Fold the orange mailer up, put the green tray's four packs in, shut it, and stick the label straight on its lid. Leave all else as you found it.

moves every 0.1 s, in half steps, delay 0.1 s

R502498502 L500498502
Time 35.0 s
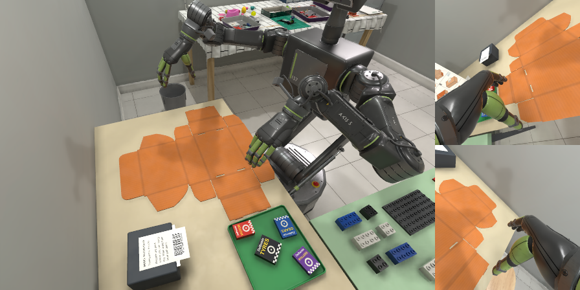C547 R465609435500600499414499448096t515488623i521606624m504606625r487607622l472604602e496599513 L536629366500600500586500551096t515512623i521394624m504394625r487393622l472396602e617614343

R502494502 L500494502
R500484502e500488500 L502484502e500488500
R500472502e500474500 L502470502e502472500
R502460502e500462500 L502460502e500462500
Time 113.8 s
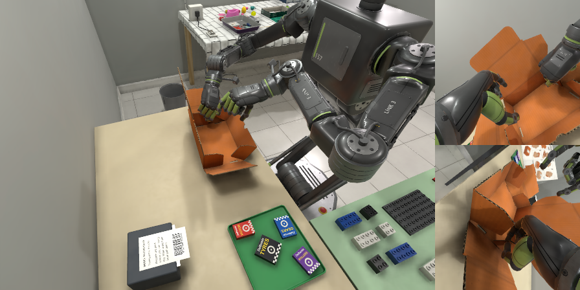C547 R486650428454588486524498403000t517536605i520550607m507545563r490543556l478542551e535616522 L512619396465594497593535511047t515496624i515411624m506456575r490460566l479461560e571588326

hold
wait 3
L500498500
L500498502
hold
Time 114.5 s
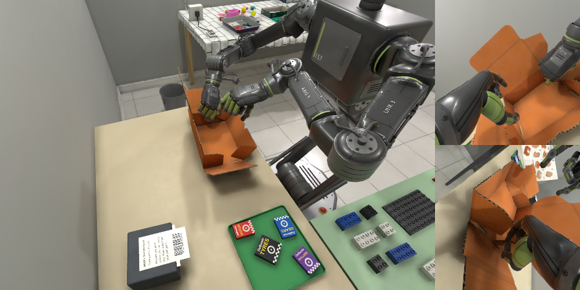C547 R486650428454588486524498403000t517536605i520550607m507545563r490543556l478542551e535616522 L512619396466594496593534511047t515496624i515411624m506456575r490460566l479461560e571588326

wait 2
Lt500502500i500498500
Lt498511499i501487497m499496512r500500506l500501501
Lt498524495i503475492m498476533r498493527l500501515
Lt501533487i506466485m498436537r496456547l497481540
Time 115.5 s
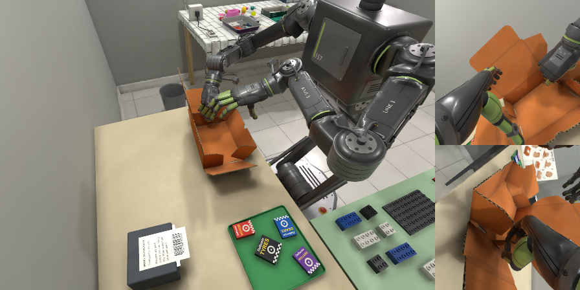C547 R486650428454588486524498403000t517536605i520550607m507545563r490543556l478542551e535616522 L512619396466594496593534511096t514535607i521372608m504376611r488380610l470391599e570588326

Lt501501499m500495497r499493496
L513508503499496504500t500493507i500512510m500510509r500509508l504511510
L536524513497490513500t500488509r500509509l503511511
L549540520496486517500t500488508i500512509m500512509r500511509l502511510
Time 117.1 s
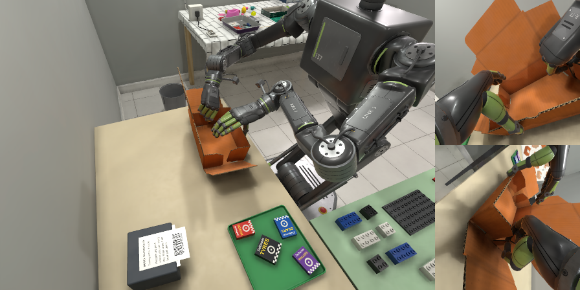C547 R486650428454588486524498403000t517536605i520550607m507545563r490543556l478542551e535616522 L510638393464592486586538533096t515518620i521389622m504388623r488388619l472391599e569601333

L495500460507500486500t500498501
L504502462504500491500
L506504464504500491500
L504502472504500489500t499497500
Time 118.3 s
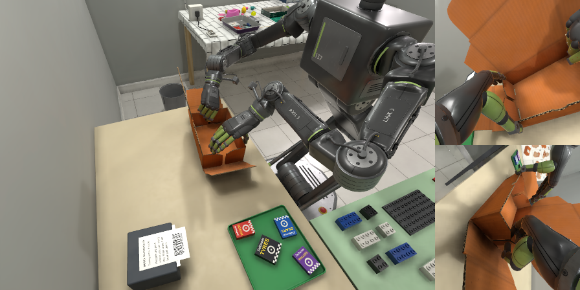C547 R486650428454588486524498403000t517536605i520550607m507545563r490543556l478542551e535616522 L510640382487599496593514535096t515517620i521389622m504388623r488388619l472391599e575596325

L497522497
L502518500t500499500
hold
R502522502 L500516498t500499500
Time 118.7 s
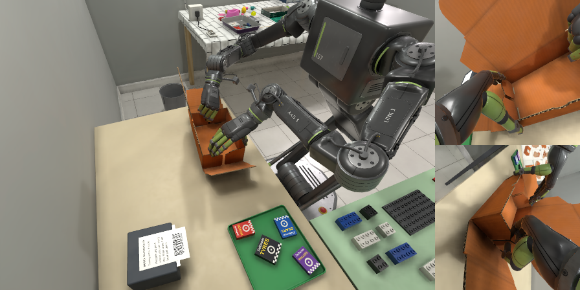C547 R486650428454588486524498403000t517536605i520550607m507545563r490543556l478542551e535616522 L510641382486599495593515535096t515517620i521389622m504388622r488388619l472391599e576597325

Lm500501501
R498500498500500500500 L500514498
hold
R498502498 Lt501499500m501501502
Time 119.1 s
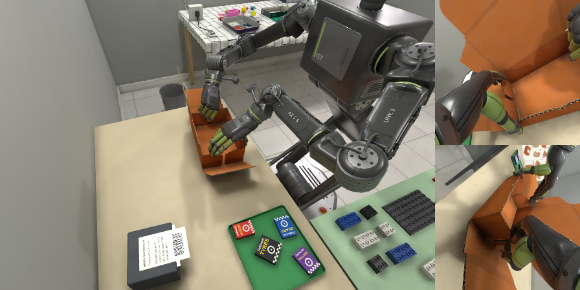C547 R486650428454588487524498403000t517537605i520550607m507545563r490543556l478542551e535616522 L509642382486599495593515535096t514517620i521389622m504386621r488388619l472391599e576597325

Lm501504503
hold
R500498500 Lm501505503
hold
Lm501506502
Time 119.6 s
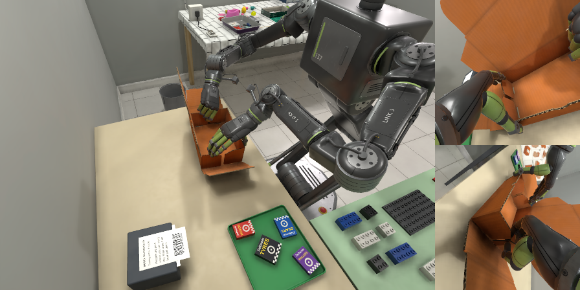C547 R486650428454588486524498403000t517537605i520550608m507545563r490543556l478542551e535616522 L509642382485599495592515535096t515517620i521389622m504386622r488388619l472391599e576597325

hold
Rt502514493i502487491 Lm500506502
Rt501505498i501495497 Lm500507502
Rt500499500i500501500
R502500498t500496500i500503500 Lt501500501
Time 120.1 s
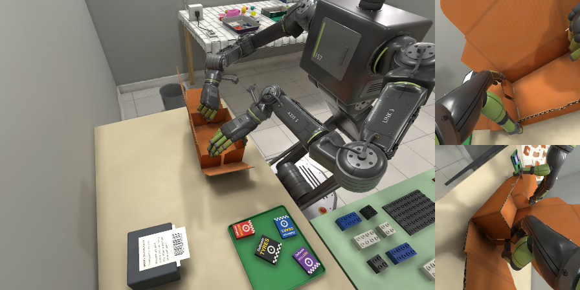C547 R486650428454588486524498403000t517537606i520550608m507545563r490543556l478542551e535616522 L509642382485599495592515535096t515517620i521389622m504386622r488388619l472391599e576597325

Rt500494501i499505500 Lm500508503
Rt499483501i497520499m500499505r500498504l500498503
Rt498484502i497521500m500498507r500499503l500499503
Rt499490501i497516500m500498508r500498507l501498506 Lt500498501m501509503
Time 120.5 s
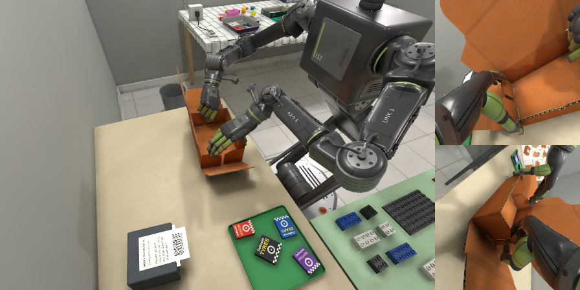C547 R486650428454588486524498403009t517528606i519559608m507545564r490543557l478541551e535616522 L509642382486599495593515535096t515519620i521389622m504387622r488388619l472391599e576597325

Rt500497499m500500506r500499504l501500504
Rm500500502l500500503
Rt500500499m500500503r500500502l500500502 Lm500510503
Rm499500503 Lt500498500
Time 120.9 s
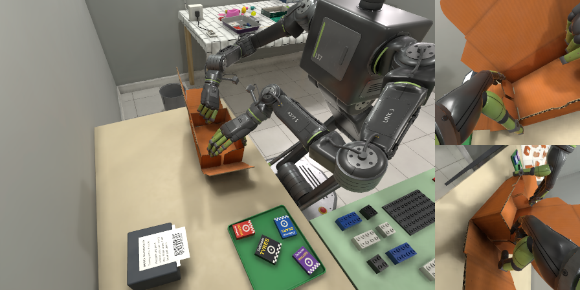C547 R486650428454588486524498403026t516518606i516575608m507543572r490541563l478540557e535616522 L509642382486599495592515535096t515518621i521389622m504387622r488388619l472391599e576597325

Rr500500502 Lt500497500
Rm500501503r500500502l501500501
R502498502
R513490505502498498500m500500501r500499501l500499501 Lm500510502
R526478508 Lm500511502
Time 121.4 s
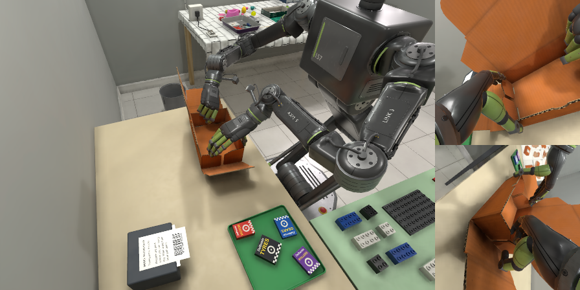C547 R486650428454588487524498403026t516519606i516575608m506544576r490541566l479540559e535616522 L509642382485599495592516535096t515516620i521389622m504388622r488388619l472391599e576597325

R528464508m500500499 Lt499500500
R526452506500500498500m500500498
R512434508495498489500 Lm501511503
R499422513491494477500
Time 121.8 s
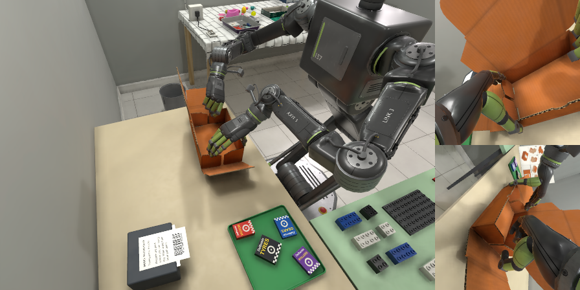C547 R492639430458589485525496403026t516519606i516575608m506544574r490540566l478539560e534612526 L509642382485599495592515535096t515516620i521389622m504388622r488388619l472391599e576597325

R490418519490492472500 Lt500501500
R487420523490494472500
R487424534488494472500
R485430544488492472500
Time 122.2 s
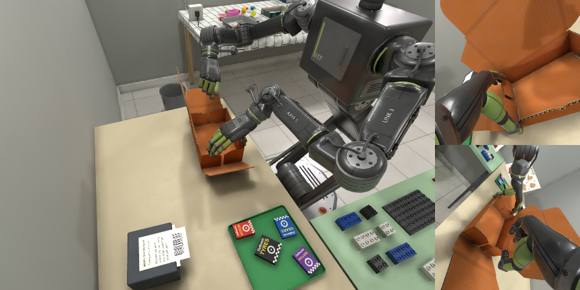C547 R490622435478594475528482406026t516519606i516575608m506544574r490540566l478539560e530605527 L509642382485599495592515535096t515518620i521389622m504388622r488388619l472391599e576597325

R484444557488492472500 Lm500511503
R485458561488494476500
R491476541493496485500 Lt500499500
R499490515
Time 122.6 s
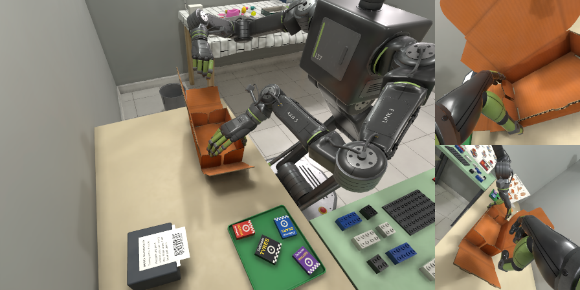C547 R488613446494594467528470409026t516519606i516575608m506544574r490540566l478539560e531602530 L509642382485599495592515535096t515518620i521389622m504388622r488388619l472391599e576597325

hold
hold
Lm500512504
hold
hold
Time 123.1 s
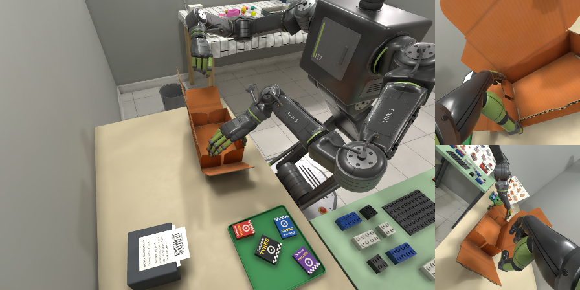C547 R488613446495594467529469409026t516519606i516575608m506544574r490540566l478539560e531602531 L509641382485599495592516535096t515517620i521389622m504388623r488388619l472391599e576597325

R503498497 Lm501512503
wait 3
Rt500500502i500501502m500500501
Rt502495508i500508510m500500511 Lm500512502
Rt502486515i503519516m499513533
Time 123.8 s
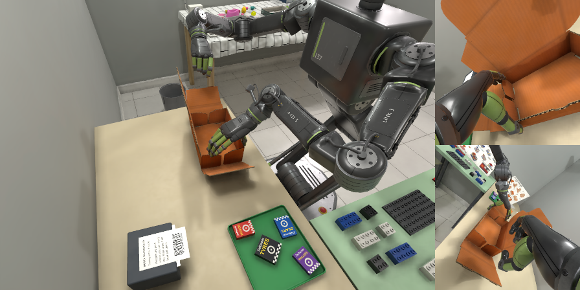C547 R488613446495594467529469409027t516518608i516576610m506544575r490540566l478539560e531602531 L509641382485599495592516535096t515517620i521389622m504388623r488388619l472391599e576597325

Rt500477515i503525513m499544547
Rt498476508i505520505m501557536
Rt500484501i506509500m502546515
Rt499493499m501524501
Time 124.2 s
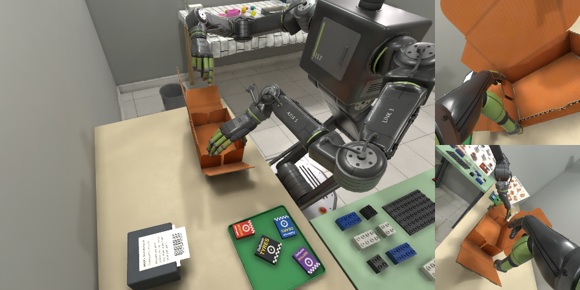C547 R488613446495594467529469409083t517495624i519603625m505583624r490540566l478539560e531602531 L509641382485599495592516535096t515517620i521389622m504389623r488388619l472391599e576597325

hold
hold
R498504519495502497500t499511501i500493501m500492500
R492510539490504494500i500488501m500488500 L506512501m501512503
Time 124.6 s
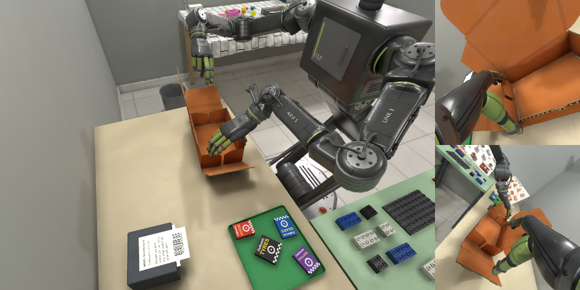C547 R488613446495594466529469409096t516489623i524605625m506606625r490540566l478539560e532602532 L509641382485599495592516535096t515517620i521389622m504389622r488388619l472391599e576597325

R488514548488504492500t500514500i500487500m500488500
R488514546486504493500t500512500i500489500m500488500 L506510501
R489518543486504493500t500513500i500489500m500488500
R491520543488504492500t500515500i500488500m500488500 L506508499
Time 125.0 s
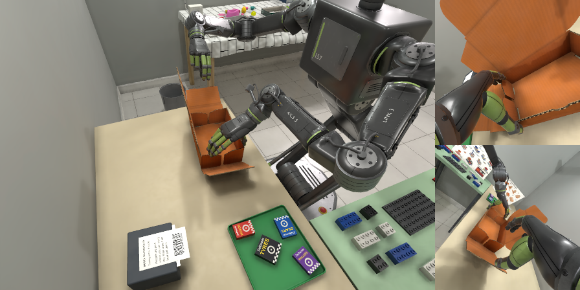C547 R486616455498591459524460412071t515504624i524590625m506592625r490540566l478539560e536603536 L509641382486599495592515535096t515517620i521389622m504389623r488388619l472391599e576597325

R491522541488504492500t500513500i500489500m500488500 Lm501511502
R491524541488504492500t500510500i500488500m500488500
R492528539488504492500t500501500i500498500m500499500 L506510501
R493530534488504494500t501512498i499493499m500494499r500501498l501500498 Lm500510502
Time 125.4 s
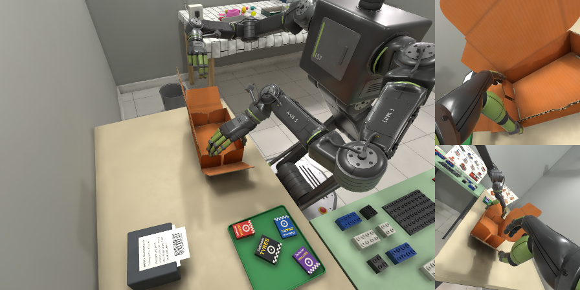C547 R483622465502586449518449416038t515521624i524573626m506574625r490540566l478539560e541606539 L508641381486599495593515535096t515517620i521389622m504390623r488388619l472391599e576597324

R494534530488504494500t500503500i500497500m500496500r500501500l501500500
R496536528488504492500r500500501 Lm500509502
R497540523488504492500t500505499i500496499m500497499r500500501l500501500
R498544519488504494500t500498500i500499500m500499500l500500501e507516494
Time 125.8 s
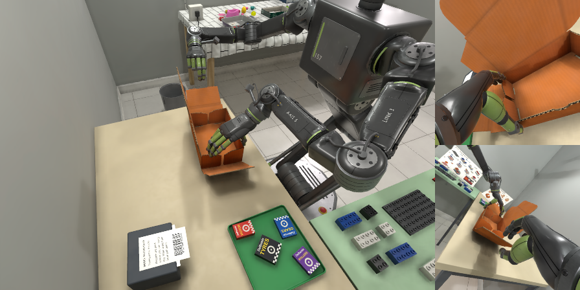C547 R482629472505580441513441421030t515525624i524570625m506570625r490540566l479539559e544610538 L508641381486599495593515535096t515517620i521389622m504390623r488388619l472391599e576597324

R498546511490504494500
R501544506493504495500 Lm500508502
R502546502493502497500i500501500
R503544495493502497500l500500499
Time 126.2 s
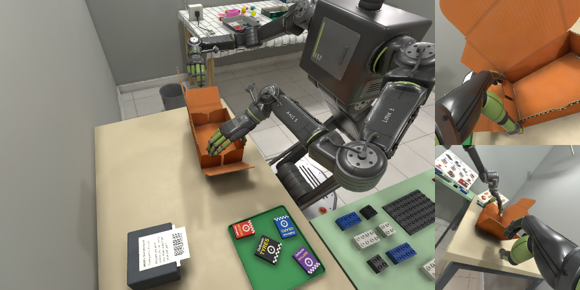C547 R481638474506576435509435425030t515524624i524569625m506570625r490540566l479539560e545613537 L508641381486599495593515535096t515517620i521389622m504390623r488388619l472391599e576597324

R509530475493500497500
R513512456494500499500 Lm500508502
R514504446494500499500
R514500446491500498500 Lm500507502
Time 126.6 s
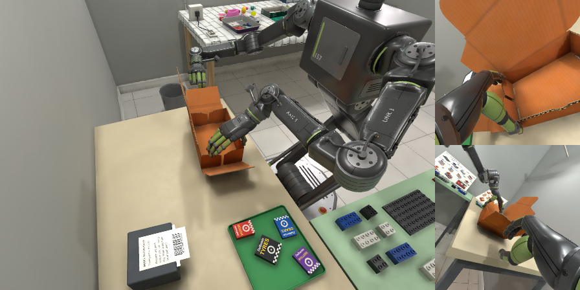C547 R483645468507572431507430429031t515524624i524570625m506570625r490540566l479539559e546619532 L508641381486599495593515535096t515517620i521389622m504390623r488388619l472391599e576597324

R515490449479500499500
R514476454469500497500e507526476
R512468454470500496500
R512466452479500499500
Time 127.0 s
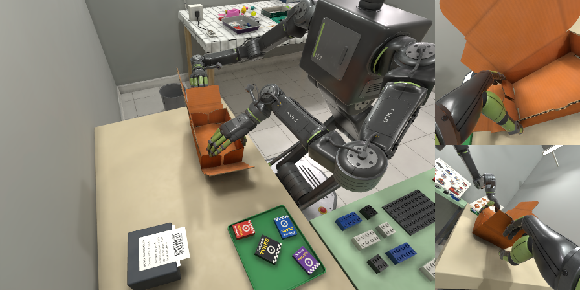C547 R486643458508561421506421439031t515524624i524570625m506570625r490540566l479539559e547623528 L508641381486599495593515535096t515517620i521389622m504389623r488388619l472391599e576597324

R514466442492494500500 Lm500506502
R516466433504488501500
R514472435517486502500
R514482442524488505500
